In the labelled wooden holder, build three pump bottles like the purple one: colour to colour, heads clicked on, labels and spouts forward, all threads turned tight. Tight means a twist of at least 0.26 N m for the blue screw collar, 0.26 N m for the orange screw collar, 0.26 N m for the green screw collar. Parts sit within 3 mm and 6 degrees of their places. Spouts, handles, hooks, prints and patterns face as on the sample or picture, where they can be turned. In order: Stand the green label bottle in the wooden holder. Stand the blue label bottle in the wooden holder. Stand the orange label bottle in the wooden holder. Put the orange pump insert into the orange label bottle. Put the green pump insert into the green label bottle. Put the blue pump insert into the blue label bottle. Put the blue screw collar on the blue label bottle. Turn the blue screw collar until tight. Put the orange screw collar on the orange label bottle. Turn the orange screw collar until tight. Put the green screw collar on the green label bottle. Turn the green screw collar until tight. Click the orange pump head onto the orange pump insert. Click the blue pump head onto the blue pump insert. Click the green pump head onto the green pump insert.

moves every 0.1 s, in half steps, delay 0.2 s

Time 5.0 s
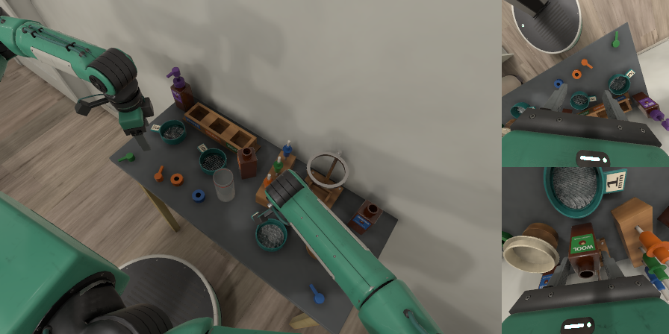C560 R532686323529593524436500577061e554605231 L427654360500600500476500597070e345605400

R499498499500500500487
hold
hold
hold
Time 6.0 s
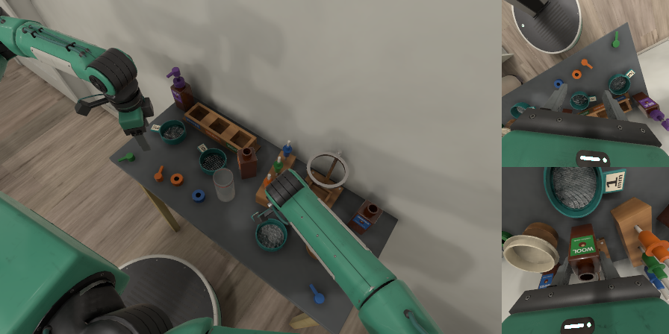C560 R532682323529593524436500577052e553604229 L427654360500600500476500597070e345605400

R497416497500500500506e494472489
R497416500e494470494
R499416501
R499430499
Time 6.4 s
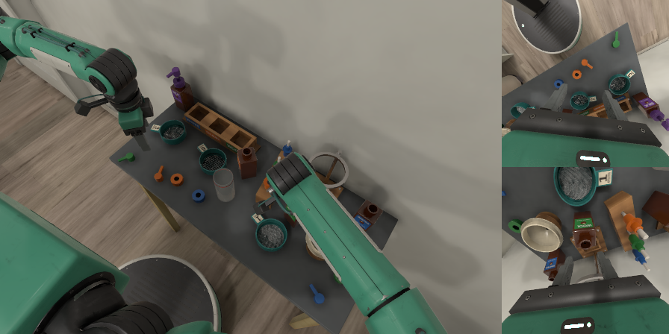C560 R532664323528593524436500577049e552599225 L427654360500600500476500597070e345606400

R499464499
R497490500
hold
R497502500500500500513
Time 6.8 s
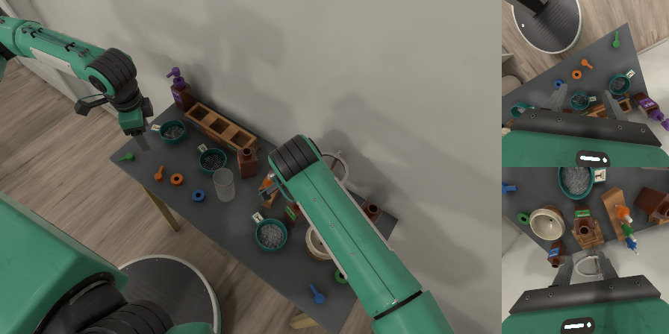C560 R532655323528593524436500577049e552597224 L427654360500600500476500597070e345605400

R497522500500502500500
R496546499500506500500
R494560500500510500500
R496560501501510499500
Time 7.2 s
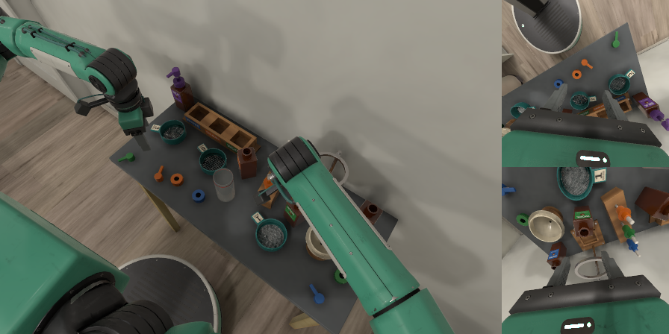C560 R532660323529593523438500578062e552598225 L427654360500600500476500597070e345605400

R496548501501506499500
R494530500500502500500
R496514499
hold
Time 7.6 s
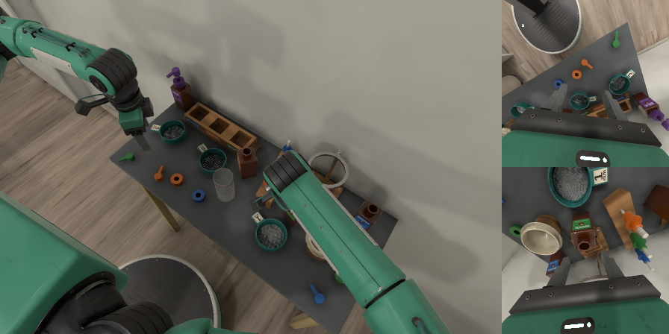C560 R531671323530593522442500581062e553601229 L427654360500600500476500597070e345605400

R499498499
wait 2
R497502500
R496518499500502500500e502498510
R496538499500504500500e502502518
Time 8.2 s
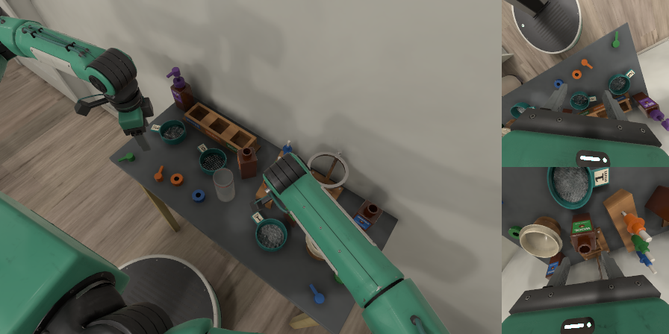C560 R531672323530593522442500581062e553601229 L427654360500600500476500597070e345605400

R496552499
R497556497
R499544499
R499528499
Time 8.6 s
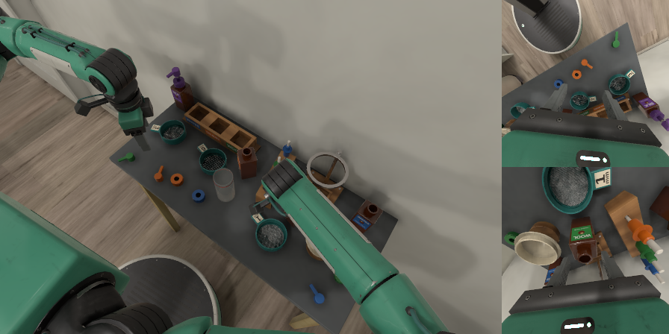C560 R531683323530593521443500582062e554603232 L427654360500600500476500597070e345606400

R497512497
hold
hold
R497498500500500500487
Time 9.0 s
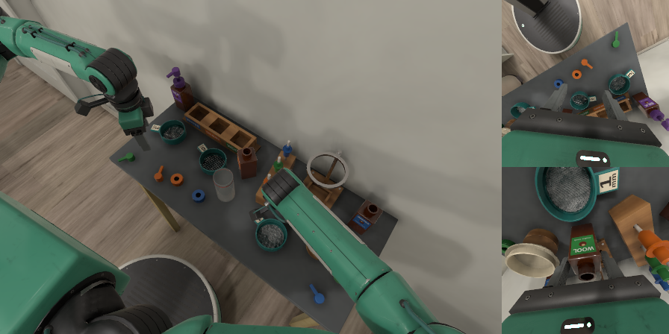C560 R531687323530593521443500582062e554605233 L427654360500600500476500597070e345605400

hold
hold
hold
hold
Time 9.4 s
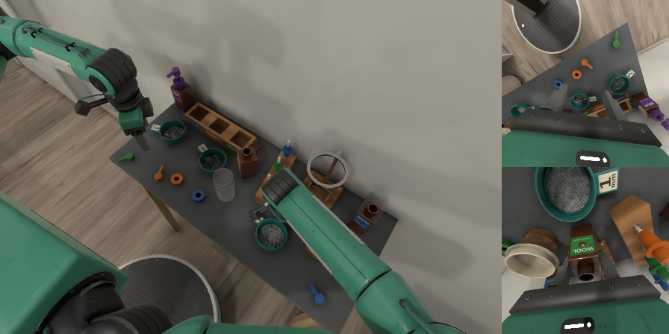C560 R531687323530593521443500582052e554605233 L427654360500600500476500597070e345606400

hold
R499474499
R499448499
R497428500
R496418499e494470492
R496414499
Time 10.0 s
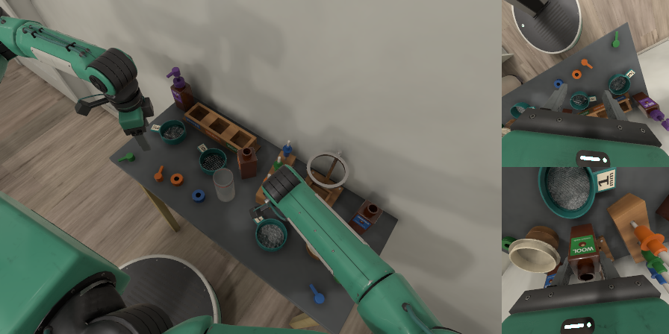C560 R531680323530593521443500582052e553603231 L427654360500600500476500597070e345606400

R497414500
R499416499
R499416499
R497416500
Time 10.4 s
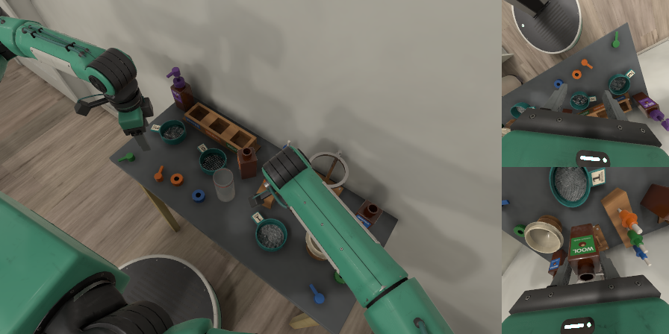C560 R531659323530593521443500582052e552597227 L427654360500600500476500597070e345606400

R497416500
R497420500e494470503
R494426506e493466513
R480446526
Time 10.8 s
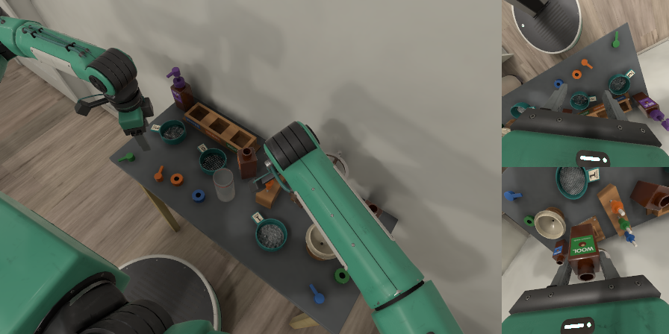C560 R531644323530593521443500582052e551592226 L427654360500600500476500597070e345605400

R464472548501496499500
R448496575501492499500
R437516593500490500500e487466613
R432528598500488500500e481472619
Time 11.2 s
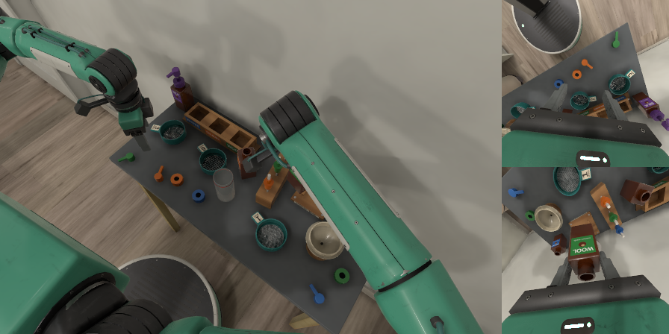C560 R526635331530593522441500581052e550585239 L427654360500600500476500597070e345605400

R430532597501486499500e476484619
R430534597501484499500e472494618
R430534597501484501500e466500615
R433536597501484501500e462508611
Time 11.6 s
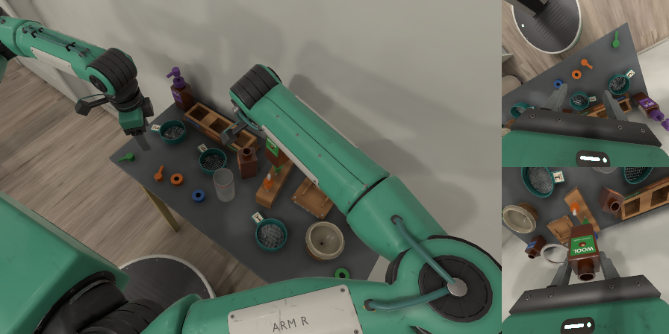C560 R512641353528593524434501575052e545580265 L427654360500600500476500597070e345605400

R435540595503484500500e457516607
R437548590501486499500e456524599
R443558581500486500500e456532591
R454566564501488501500
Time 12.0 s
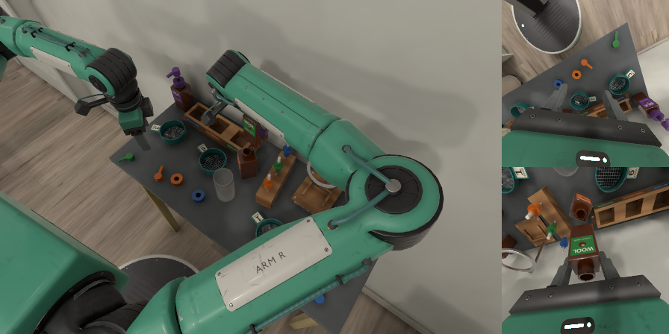C560 R498650374525593527426500567052e536583288 L427654360500600500476500597070e345605400

R468570544503492500500
R483564523501494499500
R494552509
R499534501
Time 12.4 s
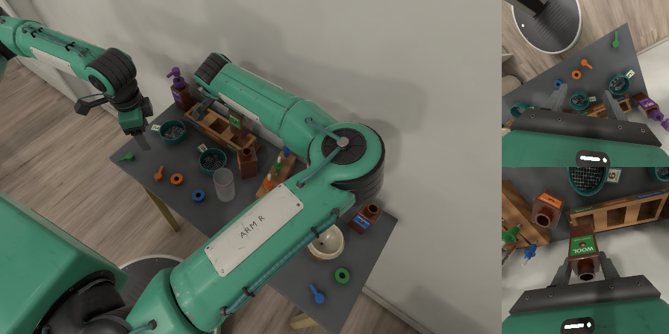C560 R489665387523593529421500561052e530591300 L427654360500600500476500597070e345605400

R499520499
R500508497
R500502497
hold
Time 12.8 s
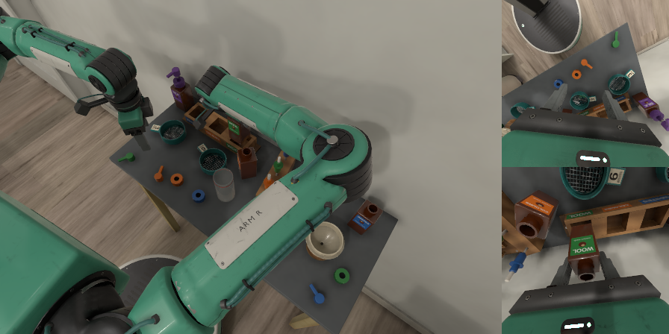C560 R489673388523593530421500561052e530594302 L427654360500600500476500597070e345605400

hold
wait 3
R501498499
hold
R500498497
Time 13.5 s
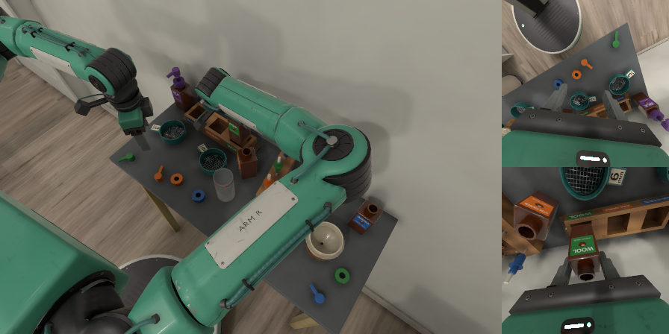C560 R489673388523593530421500561052e530594302 L427654360500600500476500597070e345605400

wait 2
R501508499
R501522501
R500534500
R499538499
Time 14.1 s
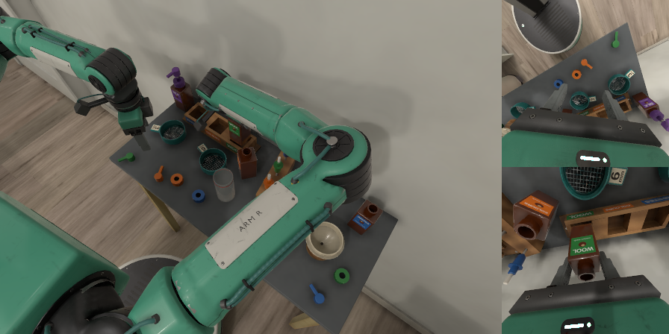C560 R490675388523593529421500561052e530596302 L427654360500600500476500597070e345605400

R497534497
R497526497
R500514497
R500506497
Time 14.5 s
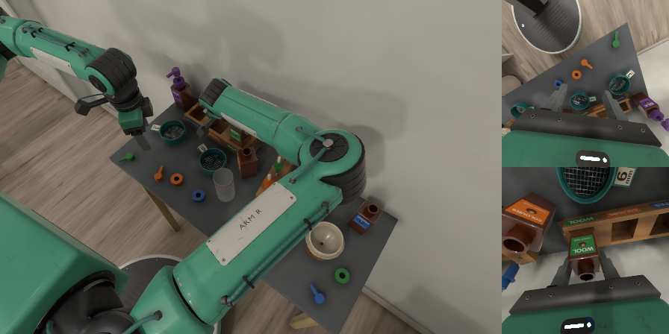C560 R490684389523593529421500561052e530600303 L427654360500600500476500597070e345605400

hold
hold
R499500499500500500522
hold
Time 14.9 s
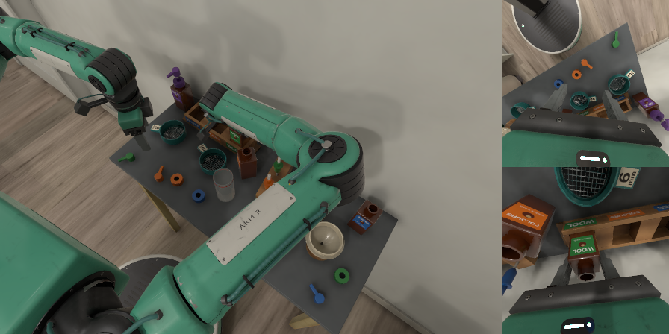C560 R490685388523593530421500561052e530601303 L427654360500600500476500597070e345605400

hold
hold
R500486497
R500464497
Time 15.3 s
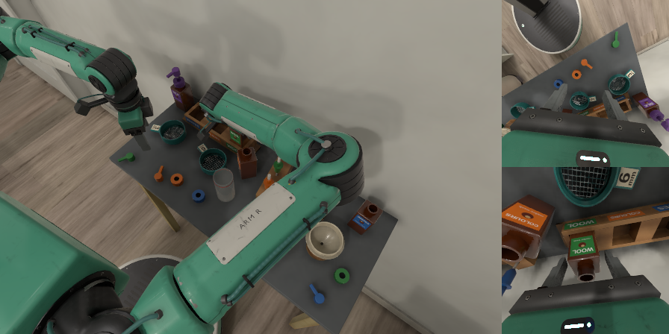C560 R490685389523593530421500561074e530601304 L427654360500600500476500597070e345605400

R500438497e500464492
R500418497
R510414490499500501495
R527426479497500503500
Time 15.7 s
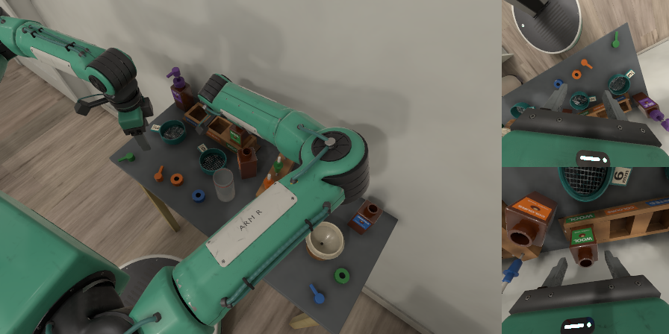C560 R490673388523593530421500561074e530594301 L427654360500600500476500597070e345605400

R549440461496500504500
R569452444494502503500
R584466431493502504500
R590476428492502506500e546498413
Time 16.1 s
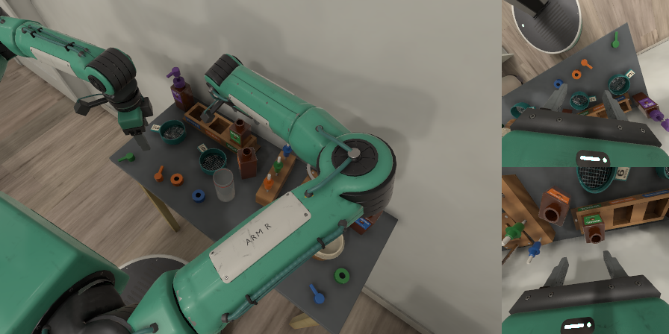C560 R500659380521594527421500561069e537588289 L427654360500600500476500597070e345605400

R593484425492502506500e540502413
R593488425492502506500e537508411
R594490424490504507500e532514413
R594488424490504507500e525514418
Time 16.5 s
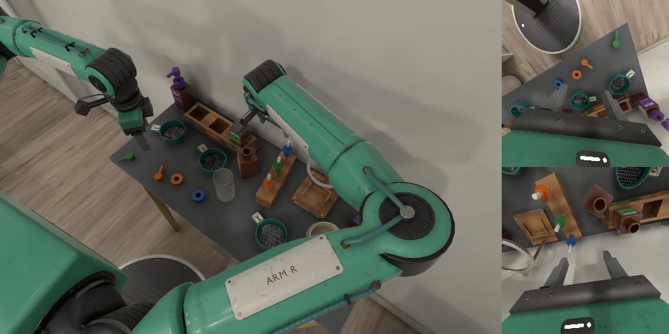C560 R520656364516596521422500562069e547589268 L427654360500600500476500597070e344605400

R593486425490502507500
R591486424490502507500
R591486424489504506500
R591486424489504506500
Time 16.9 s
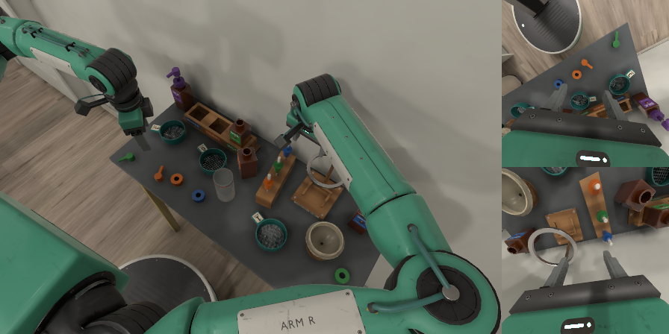C560 R540653347510598514423499564069e552592249 L427654360500600500476500597070e344605400

R591488427490502507500e504510445
R590492426490502507500e501506450
R584502431492502506500
R573516440493502504500
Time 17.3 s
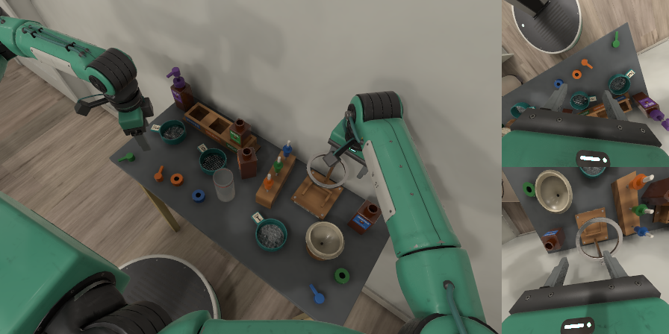C560 R561651331505600507424499565069e552595234 L427654360500600500476500597070e345605400

R560534450494502503500
R546552461494502503500
R531562471
R515564484496502501500
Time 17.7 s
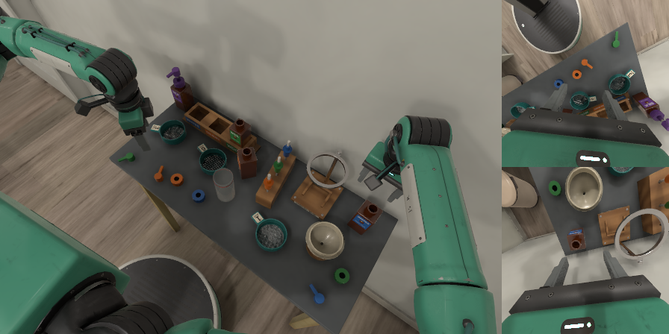C560 R575659319501600502425499566069e553600228 L427654360500600500476500597070e344605400

R506556491
R500540497
R499524499500500500500
hold
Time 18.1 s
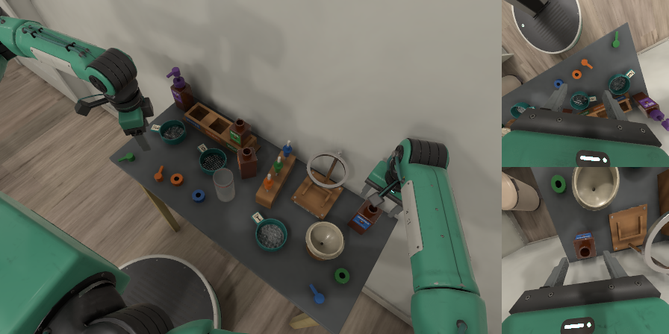C560 R578672317500600500426500567069e553604228 L427654360500600500476500597070e344605400

R497500500
hold
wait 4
R494496500
hold
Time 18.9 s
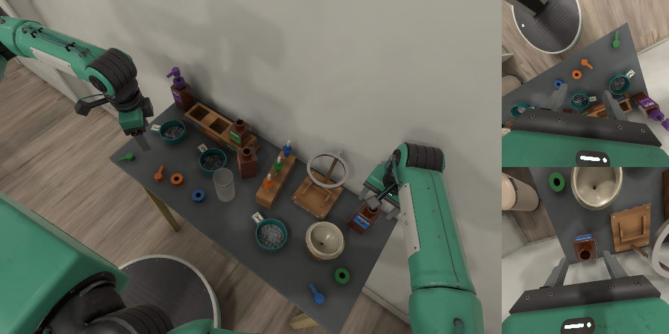C560 R578673317499600500426500567069e553604228 L427654360500600500476500597070e344605400

hold
hold
R496518499e500498506
R496540499e502502513
R497552497
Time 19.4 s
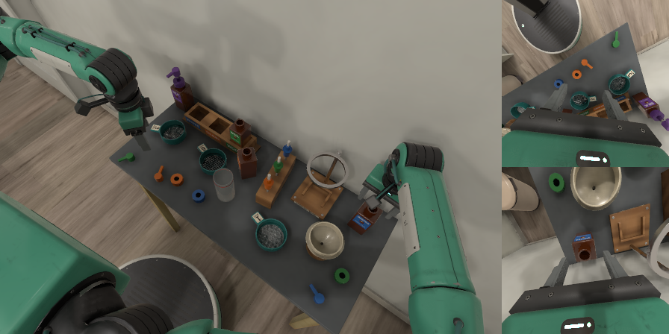C560 R577673317500600500426499567069e553604229 L427654360500600500476500597070e344605400

R497554497
R497542500
R497526500
R497510500
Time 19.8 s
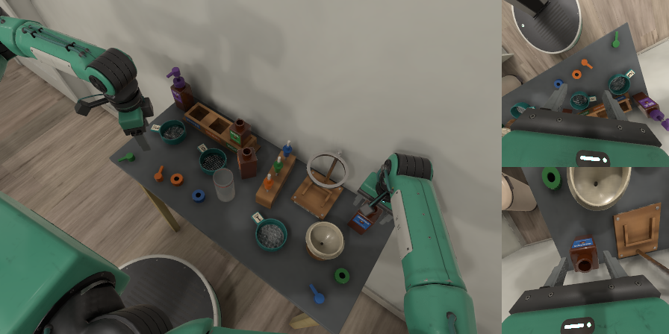C560 R577686317499600500426500567069e554607230 L427654360500600500476500597070e344605400

hold
hold
R497498497501500499480
hold
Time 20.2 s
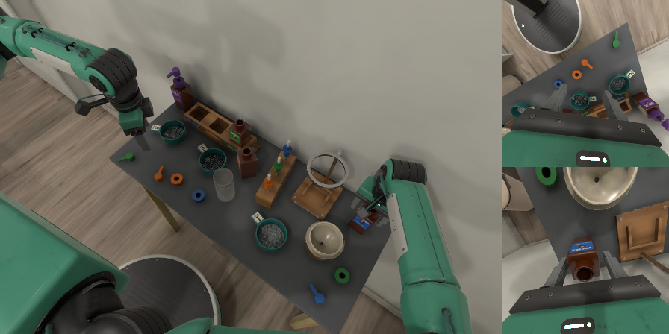C560 R577688317499600500426500567069e554607231 L427654360500600500476500597070e344605400

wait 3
R497496500500500500497
hold
hold
R499472499
R499444499
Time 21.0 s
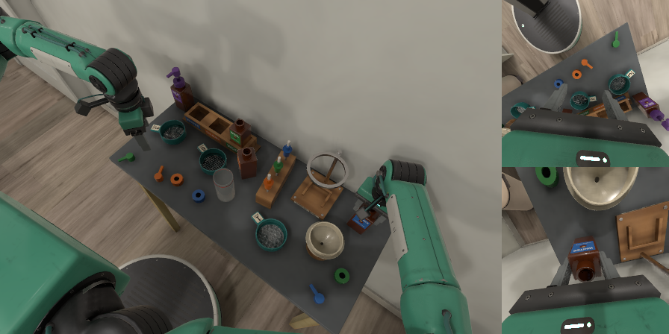C560 R577688317500600500426500567052e554607230 L427654360500600500476500597070e344605400

R497412500500498500500
R496390499e497470497
R496378499
R496376501
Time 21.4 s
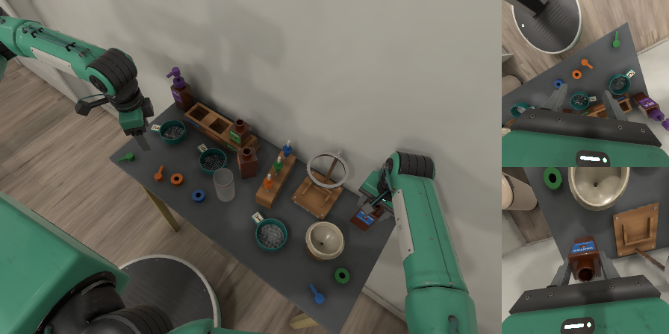C560 R577671317500600500425499566052e553603228 L427654360500600500476500597070e344605400

R489386506
R479400513
R465418524e496464527
R451434536500498500500
